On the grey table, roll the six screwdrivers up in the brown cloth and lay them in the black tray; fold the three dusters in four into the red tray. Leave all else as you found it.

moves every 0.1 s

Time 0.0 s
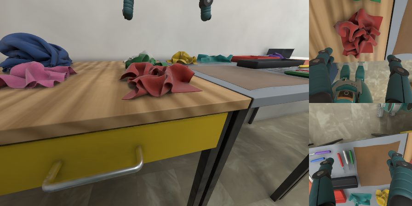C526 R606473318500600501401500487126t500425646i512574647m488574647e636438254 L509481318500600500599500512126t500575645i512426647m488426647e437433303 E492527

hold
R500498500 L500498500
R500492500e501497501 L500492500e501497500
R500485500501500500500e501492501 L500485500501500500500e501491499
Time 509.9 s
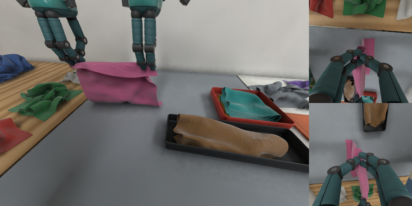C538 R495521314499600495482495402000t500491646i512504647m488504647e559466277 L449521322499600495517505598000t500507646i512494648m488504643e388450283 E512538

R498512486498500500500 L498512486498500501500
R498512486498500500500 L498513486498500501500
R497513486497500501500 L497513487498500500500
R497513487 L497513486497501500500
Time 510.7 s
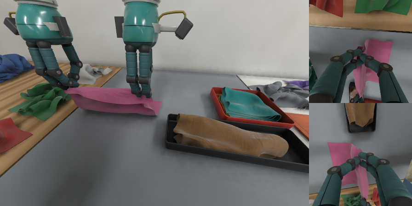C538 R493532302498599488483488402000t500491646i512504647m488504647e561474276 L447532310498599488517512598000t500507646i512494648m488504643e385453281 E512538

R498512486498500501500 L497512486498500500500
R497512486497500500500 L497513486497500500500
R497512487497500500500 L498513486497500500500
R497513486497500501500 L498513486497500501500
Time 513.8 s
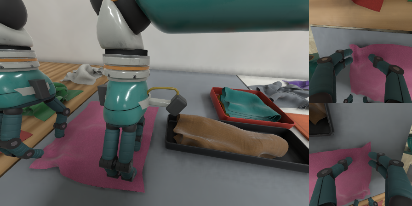C538 R488551275495597474483474405038t500472646i512527646m488527646e563490272 L442551283496597475517525595038t500528645i512473646m488474646e380461278 E512538

R500499498 L500499498
R499499498 L499499497
R499499497 L499499497
hold
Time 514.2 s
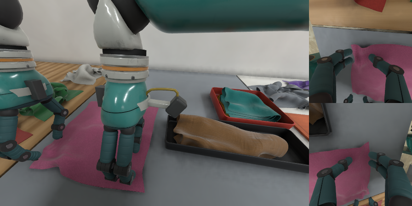C538 R488551274495597474483474405038t500472646i512527646m488527646e563490272 L442551282496597475517525595038t500528645i512473646m488473646e380460277 E512538

R500500498 L500500498
hold
hold
hold
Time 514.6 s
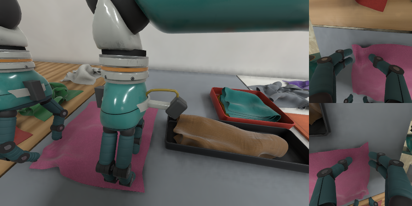C538 R488551274495597474483474405038t500472646i512527646m488527646e563490272 L442551282496597475517525595038t500528645i512473646m488473646e380460277 E512538

R500496501502500500500 L500496501501500500500
R500493502503500499500 L500493502502500500500
R501490504504500499500 L500490504504500500500
R501489506505500499500 L500489506505500499500
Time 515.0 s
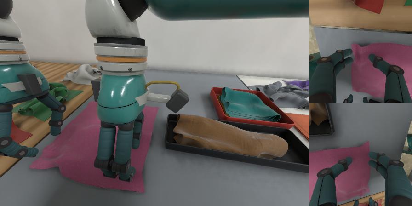C538 R488548275496598479483479404038t500472646i512527646m488527646e564488272 L442548283496598479517521596038t500528645i512473646m488473646e379459276 E512538

R502490509506500499500 L501490510505500499500
R503492511505500499500 L501492512505500499500
R504494513504500499500 L501494514504500499500
R503495515504500499500 L501495514504500499500
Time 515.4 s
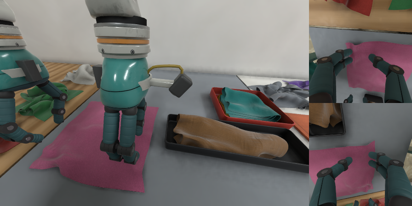C538 R489545279498599486483485403038t500472646i512527646m488527646e564484273 L442545288498599485517515597038t500528645i512473646m488473646e378457275 E512538

R503496515504500500500 L502496515504500500500
R503496514504500500500 L502496515504500500500
R503496512503500499500 L502496512503500499500
R502496510502500499500 L501496510503500499500
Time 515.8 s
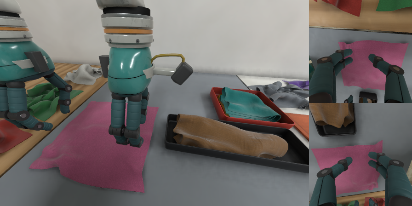C538 R491543286499600491483491402038t500472646i512527646m488527646e564482274 L443543294499600491517509598038t500528645i512473646m488473646e378456275 E512538

R501498507502500500500 L500498507
R501499505 L500499505502500500500
hold
hold
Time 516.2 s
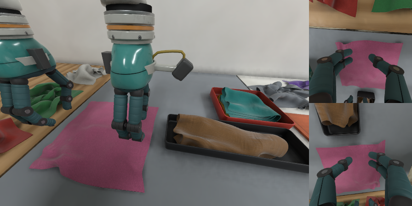C538 R491542288498600493483493402038t500472646i512527646m488527646e565481274 L443542296499600494517507598038t500528645i512473646m488473646e378456275 E512538

hold
R500502501 L500502501
R501504503501500500500 L500504503
R501506506501499500500 L501506505
R501507508501499499500 L501507506501499500500
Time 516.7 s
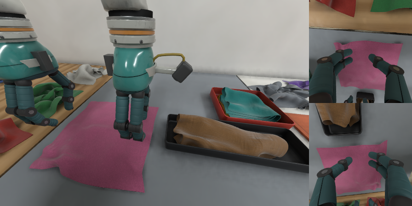C538 R491543289498600494483493402038t500472646i512527646m488527646e565481274 L443543297499600494517507598038t500528645i512473646m488473646e379457276 E512538

R501508507501499499500 L501508506502499500500
R501508507502500500500 L501508506
R500508507502500500500 L501508506501500500500
R500508507 L501508505501499500500
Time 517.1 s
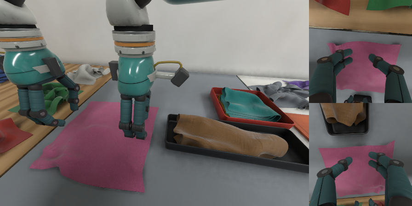C538 R492547293499600496484496401038t500472646i512527646m488527646e564483274 L444547300499600495516505599038t500528645i512473646m488473646e380459277 E512538

R501509505501499500500 L501509504501499499500
R501509503 L501509503501500499500
R500510502 L500510502
R499511501 L500511501e503502503
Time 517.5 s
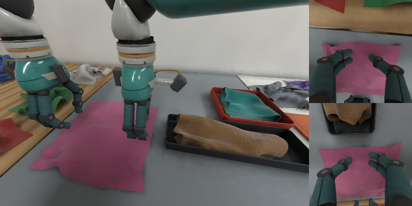C538 R492550294499600497484497401038t500472646i512527646m488527646e563484273 L444550302500600497516503599038t500528645i512473646m488473646e381461278 E512538

R500511500 L500511500
R500510500501500500500 L500510500501500500500
R500509500 L500509499
R500507500 L500507500
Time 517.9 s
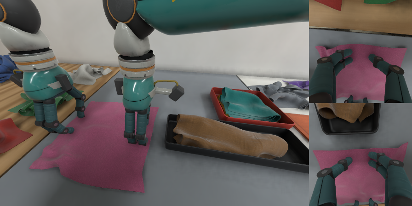C538 R492556294499600497485497401038t500472646i512527646m488527646e562487273 L444556302500600497515503599038t500528645i512473646m488473646e382463279 E512538

R500506500 L500505501
R500504500 L500504500
hold
R500503499
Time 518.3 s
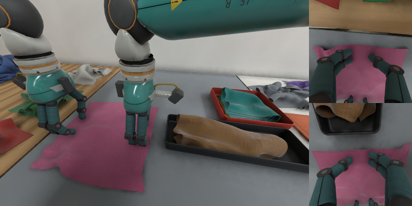C538 R492557295499600498484498401037t500472645i512527646m488527646e562487273 L444557302500600498515502599038t500528645i512473646m488473646e382463279 E512538

hold
hold
Rt500504500i500495500m500495500 Lt500496500i500505500m500505500
hold
Ri500495500m500495500
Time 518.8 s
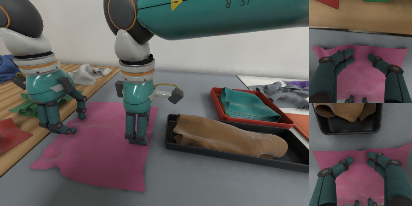C538 R491557295499600498484498401031t500475645i512523646m488523646e562487273 L444557302500600498515502599032t500526645i512477646m488477646e382463279 E512538

Rt500504501i500495500m500495500 L499502499t500496500i500504500m500505500
Ri500495500m500495500 Lt500496500i500504500
Rt500504501i500495500m500495500 Li500504500m500504500
Rt500504500i500495500m500495500 Lt500496500i500504500m500505500
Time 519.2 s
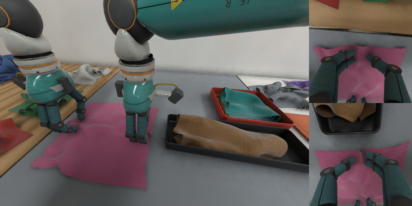C538 R491557295499600498484498401022t500479645i512518647m488517646e562487273 L444557302500600498515502599025t500523645i512481646m488482646e382463279 E512538

R501503499t500505500i500495500m500495500 Lt500496500i500504500
Rt500504500i500495500m500495500 Li500504500m500505500
Rt500504500i500495500m500495500 Lt500496500i500504500m500505500
Rt500504501i500495500m500495500 Lt500496500i500504500m500505500
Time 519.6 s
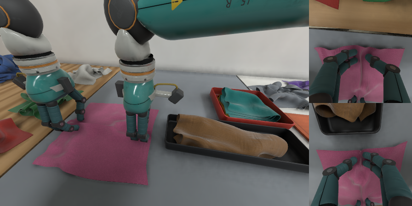C538 R491557295499600498485498401011t500484645i512512647m488512647e562487273 L444557302500600498516502599016t500519645i512485646m488487647e382463279 E512538

Ri500495500m500495500 Lt500496500i500504500m500505500
Rt500504501i500495500m500495500 Lt500496500i500504500m500505500
Rt500504500i500495500m500495500 Lt500496500i500504500m500505500
Rt500505500i500495500m500495500 Lt500496500i500504500m500505500
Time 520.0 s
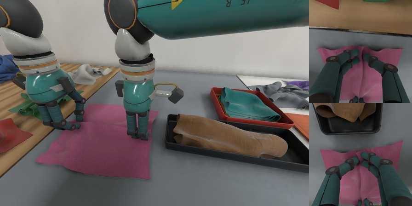C538 R491557295499600498485498401003t500488646i512508647m488508647e562487273 L444557302500600498515502599008t500516645i512489646m488492647e382463279 E512538

Rt500501500i500494500m500494500 Lt500496500i500504500m500505500
Rt500500499i500494499m500493499 Lt500496500m500505500
Rt500503499i500497499m500497499 Lt500495500i500504501m500505500
Rt500510497i500494497m500494497 Lt500495500m500505500
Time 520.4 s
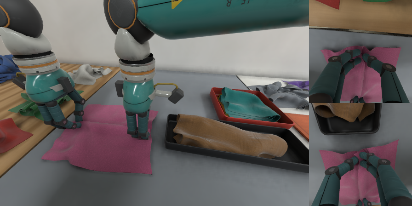C538 R491557295499600498485498401002t500486646i512505647m488505648e562487273 L444557302500600498516502599002t500513646i512493647m488496647e382463279 E512538

Rt500515494i500490495m500490495 Lt500496500i500505500m500502500
Rt500518492i500488494m500487494 Lt500499499i500507499m500501499
Lt500494498i500504498m500505498
Rm500488494 Lt500488495i500508496m500510496
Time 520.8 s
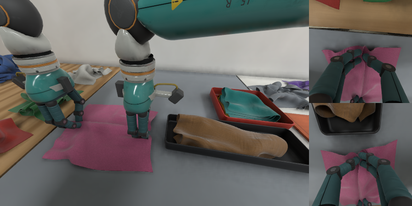C538 R491557295499600498485498401000t500490645i512503646m488504647e562487273 L444557302500600498516502599001t500513646i512495647m488496647e382463279 E512538

Lt500483493i500511495m500514494
Lt500482492i500513494m500514493
hold
hold
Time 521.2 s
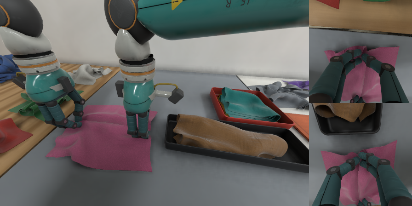C538 R491557295499600498485498401000t500490645i512503646m488504647e562487273 L444557302500600498516502599000t500511646i512495647m488498647e382463279 E512538

hold
hold
hold
hold
hold
hold
hold
hold
L498502500
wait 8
R500499500 L498500500
R500496500 L498497500
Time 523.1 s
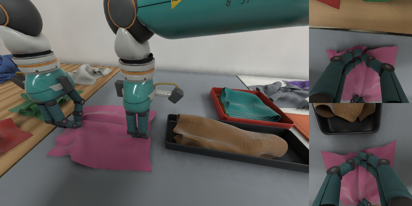C538 R491556295499600498485497401000t500491645i512503646m488504647e562487273 L444556302500600497516503599000t500510645i512495647m488498647e382463279 E512538

R500492499 L499492500
R501489499501500499500 L500489499501500500500
R500487499 L501487499
R499487499 L500487499
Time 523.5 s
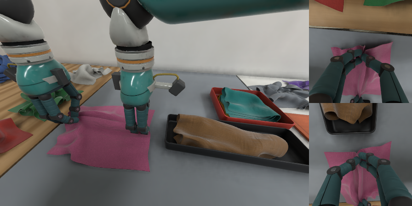C538 R491551294500600499485499401000t500491645i512503646m488504647e563485273 L444551301500600499516501599000t500510645i512496647m488498647e381461278 E512538

R500488499500501500500 L500488499
R500488498 L500488498500500500500
R499488497 L500488499
R499487498 L500487499501501500500
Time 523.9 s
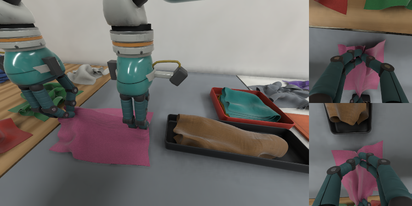C538 R491546293500600499484499401000t500491645i512503646m488504647e563482274 L444546301500600499516501599000t500510645i512496647m488498647e380458277 E512538

R500487498 L500487498
R500488498500501500500 L500488498
R500488498 L500488499
R500488498501500500500 L500488499
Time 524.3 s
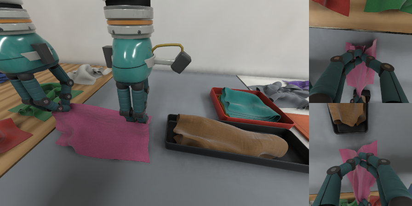C538 R491540292500600499483499401000t500491645i512503646m488504647e564479275 L444540300500600500516500599000t500510645i512496647m488498647e379455275 E512538

R500488498501500500500 L500488498
R499488498 L500488498500501500500
R499487498 L500488499
R500487498 L500488499
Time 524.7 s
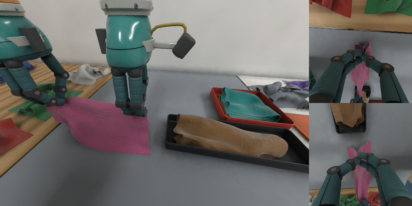C538 R491534291500600500483500401000t500491645i512503646m488504647e564476275 L444535300500600500517500598000t500510645i512496647m488498647e378453273 E512538

R500488499 L500487498
R500488499 L500487498
R499487498 L500488499
R499487498 L500488499
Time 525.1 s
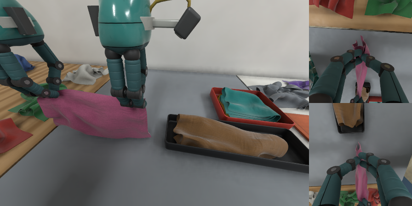C538 R491529291500600500483500401000t500491645i512503646m488504647e564473275 L444529299500600500517500598000t500510645i512496647m488498647e377450272 E512538

R500488498 L500488499
R500488498 L500488498
R500490499 L500490498
R500492499 L500492499e500493498
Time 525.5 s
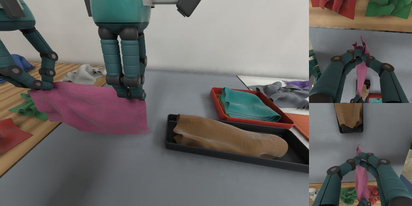C538 R491524290500600500483500401000t500491645i512503646m488504647e564470276 L444524298500600500517500598000t500510645i512496647m488498647e376448271 E512538

R500494499 L500494500
R500496500 L500495500
R500498500
hold
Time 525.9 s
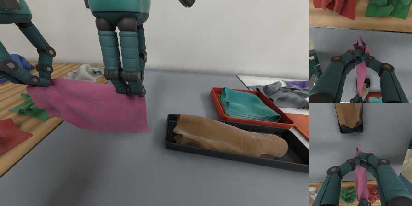C538 R491522290500600500483500401000t500491645i512503646m488504647e564469276 L444522298500600500517500598000t500510645i512496647m488498647e376446270 E512538

hold
hold
hold
hold
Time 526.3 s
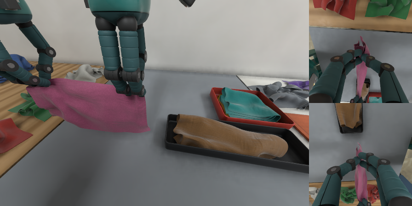C538 R491522290500600500483500401000t500491645i512503646m488504647e564469276 L444522298500600500517500598000t500510645i512496647m488498647e376446270 E512538

hold
hold
hold
hold
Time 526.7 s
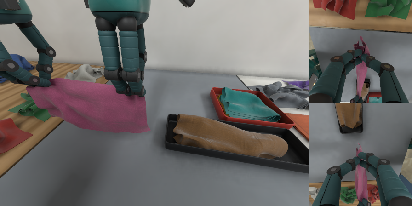C538 R491522290500600500483500401000t500491645i512503646m488504647e564469276 L444522298500600500517500598000t500510645i512496647m488498647e376446270 E512538

hold
hold
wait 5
R500503500 L500503500
R500507500 L500507500
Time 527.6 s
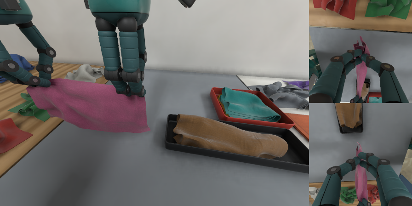C538 R491523290500600500483500401000t500491645i512503646m488504647e564469276 L444523298500600500517500598000t500510645i512496647m488498647e376447270 E512538

R500510501 L500510501
R500512503 L500512503
R501513505 L500513505
R502512507 L501512507
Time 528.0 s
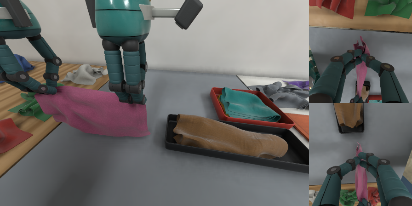C538 R491527291500600500483500401000t500491645i512503646m488504647e564472275 L444527299500600500517501598000t500510645i512496647m488498647e377449272 E512538

R502511508 L501511508
R502511509 L502511509
R502511510499500500500 L502511510499500500500
R502510511498500501500 L502510511
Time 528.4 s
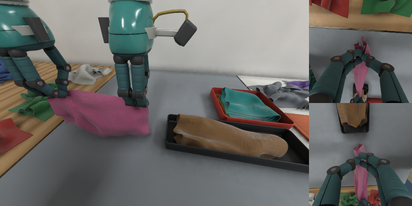C538 R492533295500600499483499401000t500491645i512503646m488504647e564474275 L445533303500600499517501598000t500510645i512496647m488498647e379452275 E512538

R501510511498500501500 L502510511499500500500
R502510511 L502510511498500501500
R502510511499500500500 L501509511
R502509511498500500500 L501509512499500500500
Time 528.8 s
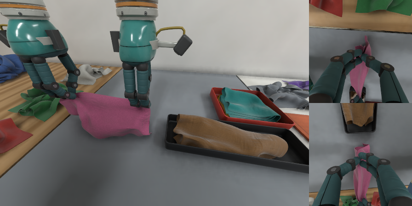C538 R492537300499600496483496402000t500491645i512503646m488504647e563476275 L445537308499600496517504598000t500510645i512496647m488498647e382455278 E512538

R502509511498500500500 L502510511498500500500
R502510511498500501500 L502510511
R502510511 L502509511498500501500
R502509511498500500500 L502509511
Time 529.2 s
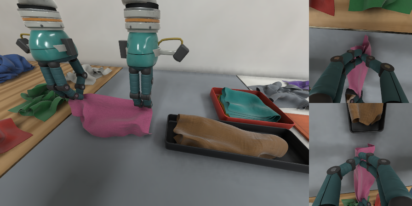C538 R493541305498600493483493402000t500491645i512503646m488504647e561479275 L446541313498600493517507598000t500510645i512496647m488498647e385458282 E512538

R502509511498500500500 L502510511498500500500
R502510511 L501510512
R502510511499500500500 L502509511499500500500e509504508
R502509511498500500500 L502509511498500501500e510503508
